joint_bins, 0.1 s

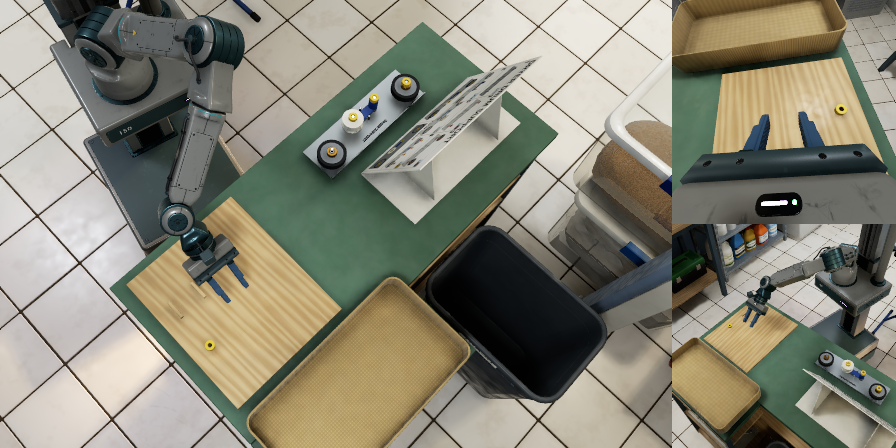R joints -35 56 -60 109 120 50 77, 698 -37 99, 71 13 -69, 17 -99 -1, 41. Torso joints 492. Base. Camera 1082 -72 1486, -27 21 -94, 53 84 4

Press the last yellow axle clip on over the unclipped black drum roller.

136 132 129 119 128 124 136 95 128 128 128 128
